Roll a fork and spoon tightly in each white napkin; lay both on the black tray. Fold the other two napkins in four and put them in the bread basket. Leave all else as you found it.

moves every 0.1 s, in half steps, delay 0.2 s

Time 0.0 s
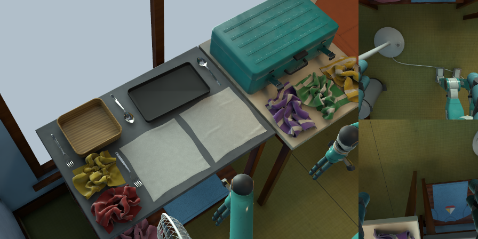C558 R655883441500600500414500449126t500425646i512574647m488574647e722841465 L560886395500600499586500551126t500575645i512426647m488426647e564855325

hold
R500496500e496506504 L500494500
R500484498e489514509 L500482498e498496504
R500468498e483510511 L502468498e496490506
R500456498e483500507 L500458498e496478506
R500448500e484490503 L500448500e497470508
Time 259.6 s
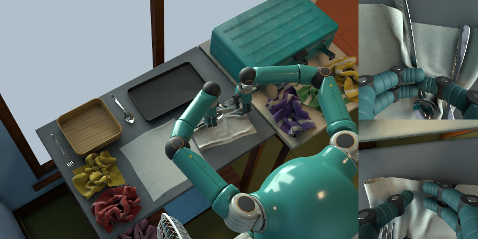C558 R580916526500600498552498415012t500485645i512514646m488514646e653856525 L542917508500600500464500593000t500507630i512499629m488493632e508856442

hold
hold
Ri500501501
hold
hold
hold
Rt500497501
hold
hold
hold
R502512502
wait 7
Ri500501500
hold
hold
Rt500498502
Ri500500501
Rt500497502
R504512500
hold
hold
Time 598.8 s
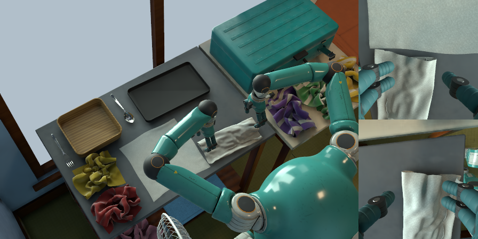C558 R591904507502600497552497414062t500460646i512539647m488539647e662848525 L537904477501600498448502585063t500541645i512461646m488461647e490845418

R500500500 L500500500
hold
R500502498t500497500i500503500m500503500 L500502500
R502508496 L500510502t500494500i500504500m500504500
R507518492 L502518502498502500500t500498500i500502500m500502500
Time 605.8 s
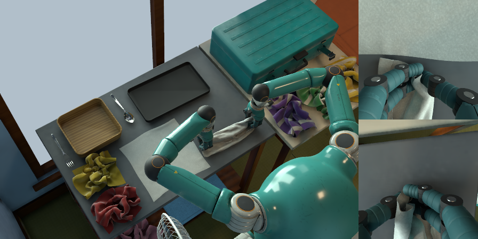C558 R592917506501600498552497414000t500479643i512490641m488492642e663854525 L537916478501600497449503586000t500510645i512498645m488495647e491852420

hold
hold
hold
hold
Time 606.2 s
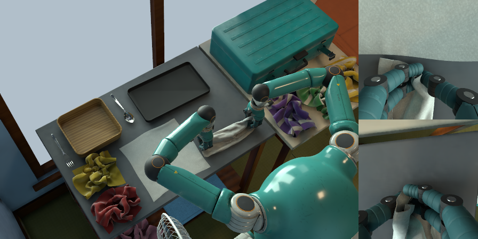C558 R592917506501600498552498414000t500479643i512490641m488492642e663854525 L537916478501600497449503586000t500510645i512498645m488495647e491852420

hold
hold
hold
hold
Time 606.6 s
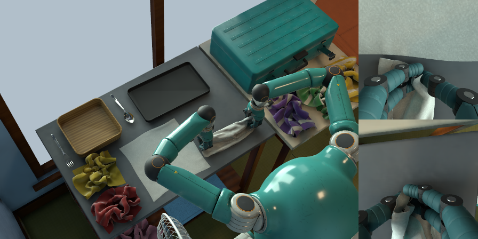C558 R592917506501600498552498414000t500479643i512490641m488492642e663854525 L537916478501600497449503586000t500510645i512498645m488495647e491852420

L500502500
hold
L500504500
hold
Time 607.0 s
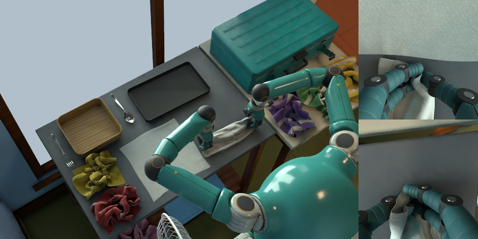C558 R592917506501600498552498414000t500479643i512490641m488492642e663854525 L537916478501600497449503586000t500510645i512498645m488495647e491852420

R500502500
hold
R500504500
hold
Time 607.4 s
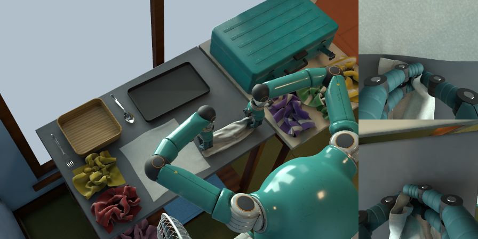C558 R592917506501600498552497414000t500479643i512490641m488492642e663854525 L537916478501600497449503586000t500510645i512498645m488495647e491852420

hold
hold
hold
hold
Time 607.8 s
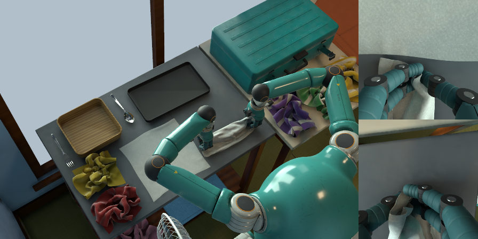C558 R592917506501600498552497414000t500479643i512490641m488492642e663854525 L537916478501600497449503586000t500510645i512498645m488495647e491852420

hold
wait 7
R498498500 L500500500
R498494500 L500496500
R496490502 L500492502
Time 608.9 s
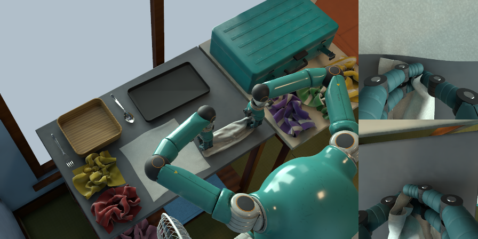C558 R592917506501600498552497414000t500479643i512490641m488492642e663854525 L537916478501600497449503586000t500510645i512498645m488495647e491852420

R496488502 L500490502500498500500
R496486502 L500488502
R498486504 L500488502
R498486504 L500488504
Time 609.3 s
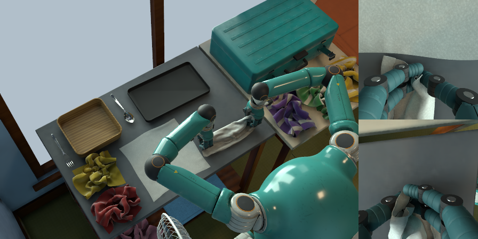C558 R591915506501600497552497414000t500479643i512490641m488492642e662853525 L537915478501600497448503585000t500509645i512498645m488495647e491851420

R498486504 L500486504
R496486504 L500484504
R496486504 L498484504
R496484504 L498484504
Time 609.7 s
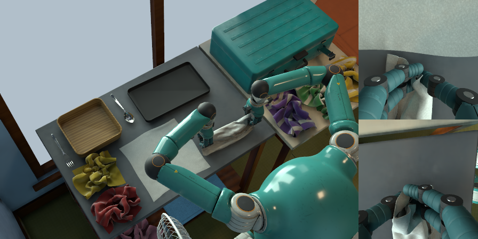C558 R590912507501600497552497414000t500479643i512490641m488492642e662852525 L537912479501600497448503585000t500509645i512498645m488495647e491850421

R498484504 L500486504
L500490502
hold
R500500500
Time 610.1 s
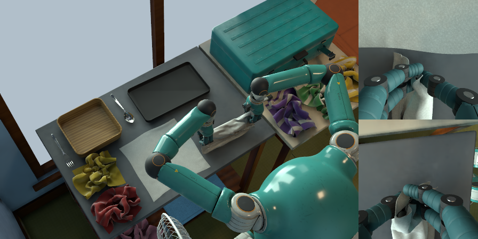C558 R590908508501600497552497414000t500479643i512490641m488492642e661850525 L536909480501600497448503585000t500509645i512498645m488495647e491848421

hold
hold
hold
hold
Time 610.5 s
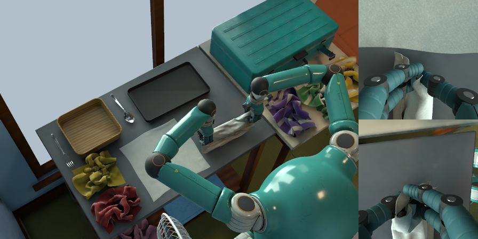C558 R590908508501600497552497414000t500479643i512490641m488492642e661850525 L536909480501600497448503585000t500509645i512498645m488495647e491848421

R500498500
R498492504 L498492504
R493486508 L496484506
R493482508 L496482506
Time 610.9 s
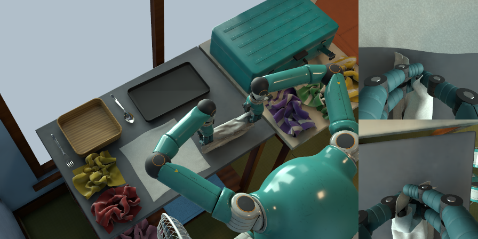C558 R590908508501600497552497414000t500479643i512490641m488492642e661850525 L536909480501600497448503585000t500509645i512498645m488495647e491848421

R493482508 L496482506
R493482510 L496482506
R493482510 L496482506
R493482508 L496482506
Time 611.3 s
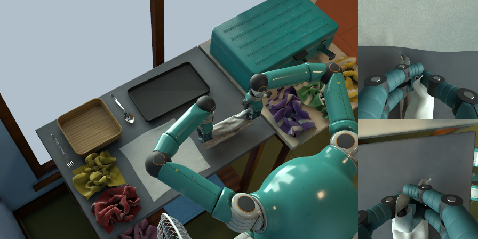C558 R588905509501600497552497414000t500479643i512490641m488492642e660849525 L535905481501600497448503585000t500509645i512498645m488495647e492846421

R493482508 L496480506
R493482510 L496482506
R493480510 L496482506
R493480508 L496482506500502498500
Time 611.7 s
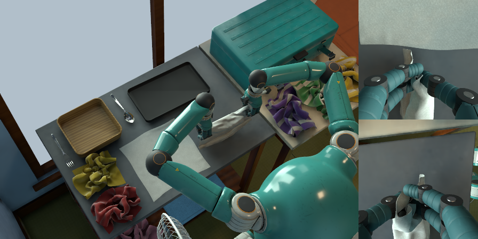C558 R587901511501600497552497414000t500479643i512490641m488492642e659847525 L534901483501600497448503585000t500509645i512498645m488495647e492845422

R493482508 L496480506
R495482508500500498500 L494482506
R495484508 L494484504
R496490506 L498490502
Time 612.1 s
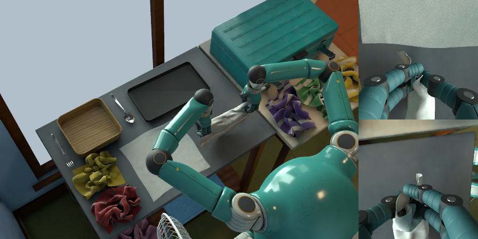C558 R585897513502600497552497414000t500479643i512490641m488492642e657846525 L533897484502600497449503586000t500509645i512498645m488495647e493843422

hold
hold
hold
hold
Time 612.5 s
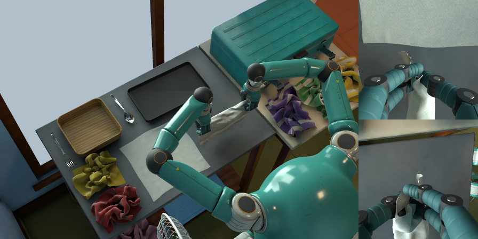C558 R585895514502600497552497415000t500479643i512490641m488492642e656845525 L533895484502600497449503586000t500509645i512498645m488495647e493842422

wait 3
B501501500
B502501500
B502501500
B502501500
B502502500
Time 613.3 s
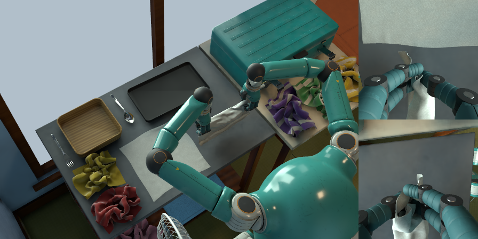C558 R584895514502600497552497414000t500479643i512490641m488492642e656845525 L532895484502600497449503586000t500509645i512498645m488495647e492842422

B503502500
B503502500
B503502500
B503502500
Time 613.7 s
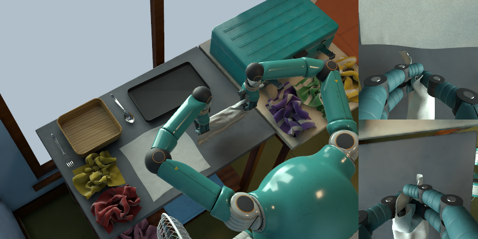C558 R583895515502600497552497414000t500479643i512490641m488492642e655845525 L531895485502600497449503586000t500509645i512498645m488495647e491842423

B503503500
B504503500
B504503500
B504503500
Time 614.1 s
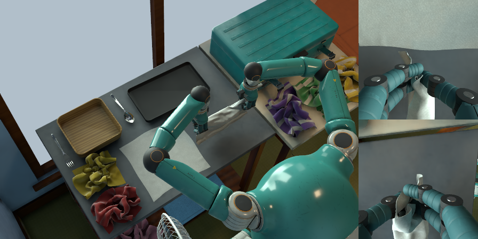C558 R582895515502600497552497414000t500479643i512490641m488492642e653845526 L530895485502600497449503586000t500509645i512498645m488495647e490842423

B504503500
B505503500
B505503500
B504503500
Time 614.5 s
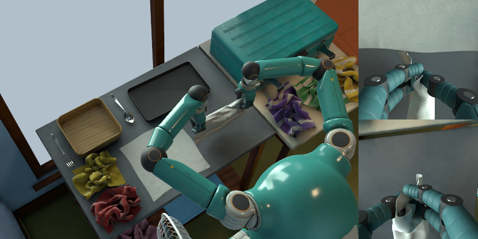C558 R580895516502600497552497414000t500479643i512490641m488492642e651845527 L528895486502600497449503586000t500509645i512498645m488495647e488842424

B504503500
B504503500
B505503500
B505503500
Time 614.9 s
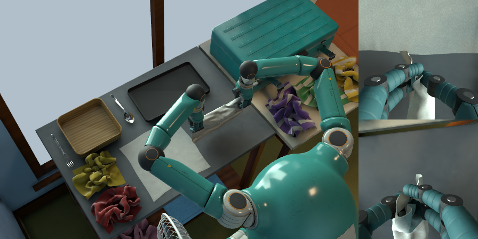C558 R577895517502600497552497414000t500479643i512490641m488492642e649845528 L526895487502600497449503586000t500509645i512498645m488495647e486842425

B505503500
B504503500
B504503500
B504503500
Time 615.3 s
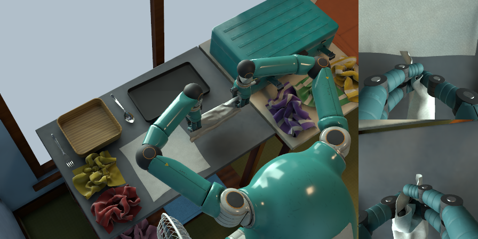C558 R575895518502600497552497414000t500479643i512490641m488492642e647845529 L523895488502600497449503586000t500509645i512498645m488495647e483842426

B504503500
B503502499
B503502499
B503502500
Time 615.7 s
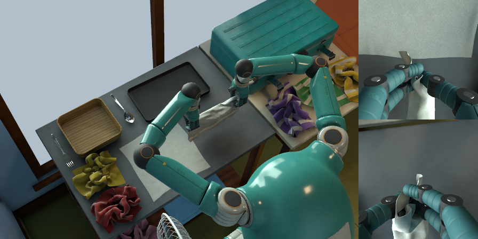C558 R573895519502600497552497414000t500479643i512490641m488492642e645845529 L521895489502600497449503586000t500509645i512498645m488495647e481842427

B503502501
B503502500
B503502500
B502502500
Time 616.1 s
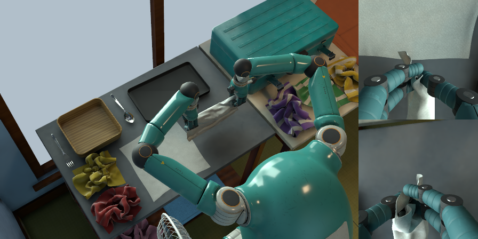C558 R572895520502600497552497414000t500479643i512490641m488492642e643845530 L520895490502600497449503586000t500509645i512498645m488495647e480842428

B502501500
hold
B501501500
hold
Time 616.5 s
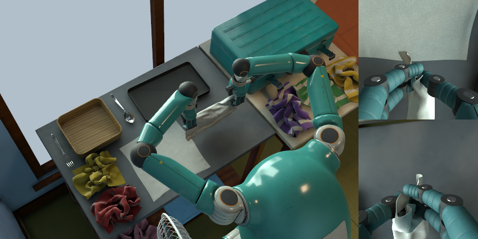C558 R571895520502600497552497414000t500479643i512490641m488492642e642845530 L519895490502600497449503586000t500509645i512498645m488495647e479842428

B501501500
R500498500
hold
hold
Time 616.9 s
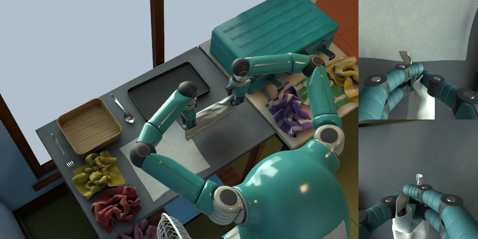C558 R570895520502600497552497414000t500479643i512490641m488492642e642845531 L518895490502600497449503586000t500509645i512498645m488495647e478842428

B501500500
hold
B502501500
B502502500
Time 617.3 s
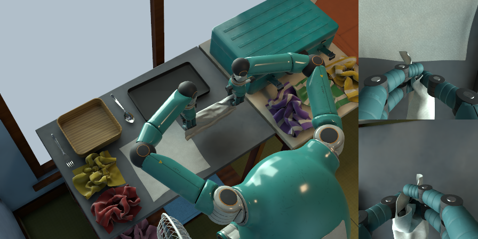C558 R570895520502600497552497414000t500479643i512490641m488492642e642845531 L518895490502600497449503586000t500509645i512498645m488495647e478842428

B502502500
B502502500
B503502500
B503502500
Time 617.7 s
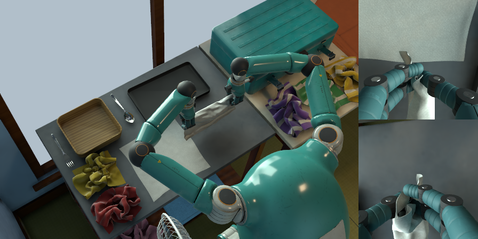C558 R569895521502600497552497414000t500479643i512490641m488492642e641845531 L517895491502600497449503586000t500509645i512498645m488495647e477842429

B503502500
B504502500
B504503500
B504503500
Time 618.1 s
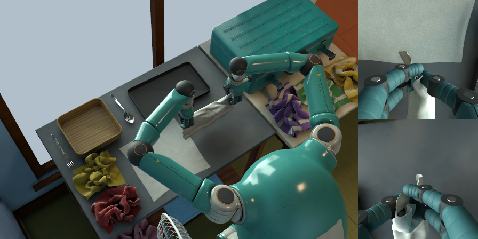C558 R568895521502600497552497414000t500479643i512490641m488492642e639845532 L516895491502600497449503586000t500509645i512498645m488495647e476842429

B504503500
B504503500
B504503500
B504503500
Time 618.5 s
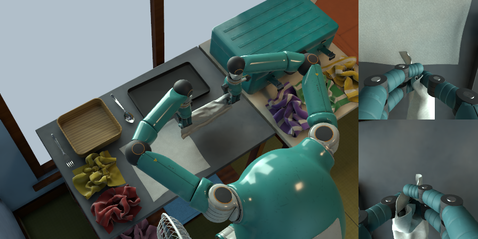C558 R566895522502600497552497414000t500479643i512490641m488492642e637845533 L514895492502600497449503586000t500509645i512498645m488495647e474842430

B505503500
B505503500
B505503500
B504503500
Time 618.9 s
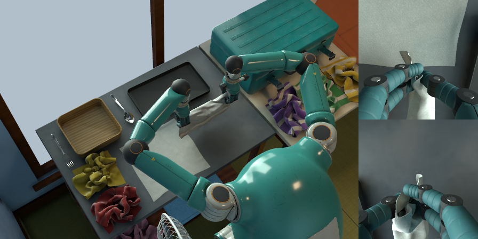C558 R564895523502600497552497414000t500479643i512490641m488492642e635845533 L512895493502600497449503586000t500509645i512498645m488495647e472842431

B504503500
B504503500
B504503500
B504503499
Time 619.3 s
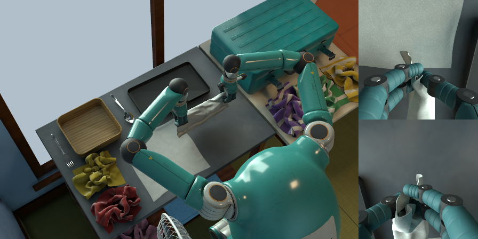C558 R562895524502600497552497414000t500479643i512490641m488492642e633845534 L510895494502600497449503586000t500509645i512498645m488495647e470842432

B504503499
B504503500
B504502501
B504502500
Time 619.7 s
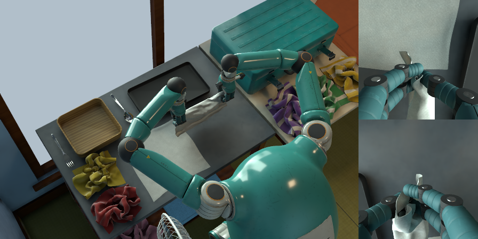C558 R560895525502600497551497414000t500479643i512490641m488492642e631845535 L508895495502600497449503586000t500509645i512498645m488495647e468842433

B503502500
B503502500
B503502500
B503502500
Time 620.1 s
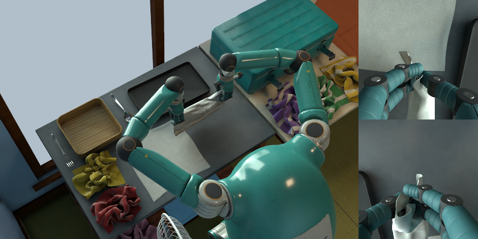C558 R558895526502600497552497414000t500479643i512490641m488492642e630845536 L506895496502600497449504586000t500509645i512498645m488495647e466842434

hold
B501501500
B501501500
B502501500
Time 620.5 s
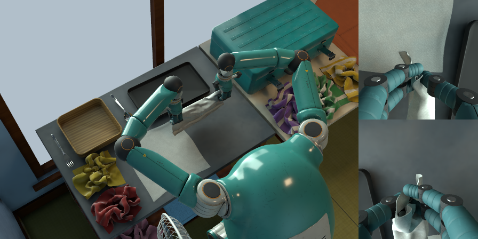C558 R557895526502600497552497414000t500479643i512490641m488492642e628845536 L505895496502600497449504586000t500509645i512498645m488495647e465842434

hold
hold
hold
B501501500
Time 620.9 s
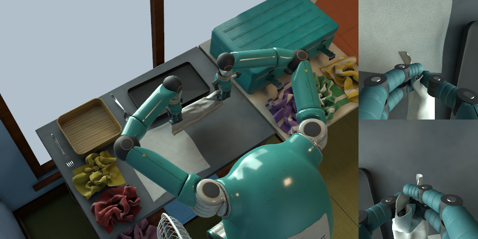C558 R556895526502600497552497414000t500479643i512490641m488492642e628845537 L504895497502600497449504586000t500509645i512498645m488495647e464842435

hold
B501501500
hold
hold
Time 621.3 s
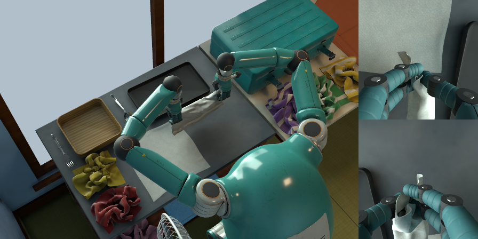C558 R556895526502600497552497414000t500479643i512490641m488492642e627845537 L504895497502600497449503586000t500509645i512498645m488495647e464842435

hold
hold
hold
hold
